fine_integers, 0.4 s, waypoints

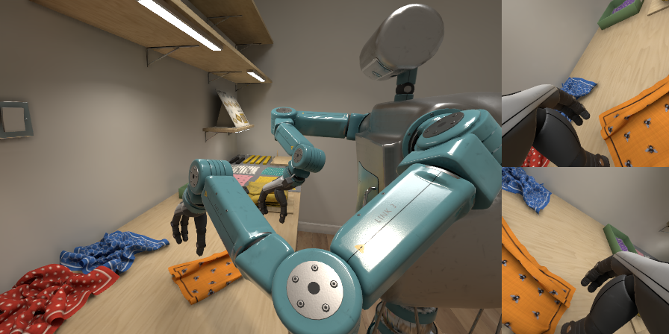R 385 -69 904, 2 -1 -100, 81 -59 2, 60, tips 15 9 125, 21 84 125, 4 84 125. L 558 146 904, 2 -1 -100, -83 56 -3, 60, tips 15 -9 124, 21 -84 125, 4 -84 125. Base. Camera 308 655 1220, 20 -96 -22, -98 -20 1
38511,-6908,90436,27829,14214,135,6031,1526,897,12453,2099,8419,12536,430,8438,12544,55819,14630,90417,-14717,27594,-344,5973,1497,-927,12442,2106,-8377,12542,411,-8423,12518,0,0,0

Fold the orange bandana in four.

39908,-7644,90392,26555,16475,158,4589,1535,1627,12454,2098,7724,12536,432,7745,12545,57001,13375,90403,-16426,26605,-336,4543,1500,-1556,12442,2105,-7686,12542,413,-7729,12519,19,-27,-4
